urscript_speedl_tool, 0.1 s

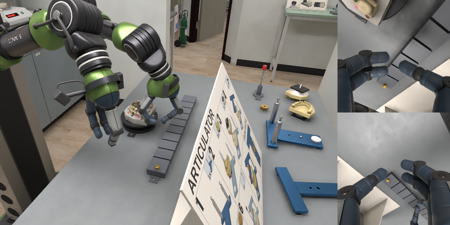R -125 336 426, 0 100 0, -62 0 79, 22, tips 0 -20 145, 12 19 147, -12 19 147. L -22 428 602, -12 98 -14, 97 14 18, 13, tips 0 16 130, 12 -15 131, -12 -15 130. Base. Camera 500, 1 54 84, 100 -2 0

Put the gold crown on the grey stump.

speedl(in_tool([0.000, 0.000, 0.000, 0.00, 0.00, 0.00]), a=5) # right
rq_move(210) # right
set_thumb([0.000, 0.000, 0.000]) # right
set_index([0.000, 0.000, 0.000]) # right
set_middle([0.000, 0.000, 0.000]) # right
speedl(in_tool([-0.031, -0.004, 0.063, 0.00, 0.00, 0.00]), a=5) # left
rq_move(228) # left
set_thumb([0.000, 0.000, 0.000]) # left
set_index([0.000, 0.000, 0.000]) # left
set_middle([0.000, 0.000, 0.000]) # left
set_base([0.000, 0.000, 0.00])
